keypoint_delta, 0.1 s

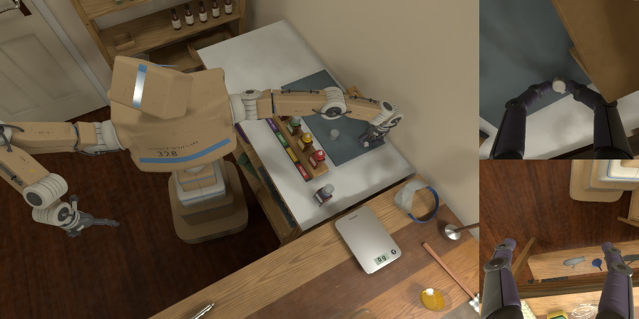R -522 960 191, 0 100 0, 97 0 25, 126, tips 0 -74 146, 0 74 147. L 582 1115 617, 0 100 0, 100 0 -8, 18, tips 0 18 146, 0 -17 147. Base. Camera 1145, -1 90 43, 100 1 0

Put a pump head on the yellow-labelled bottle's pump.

R500500500 L500500500483500501517500499t500496500i500505500 B500500500
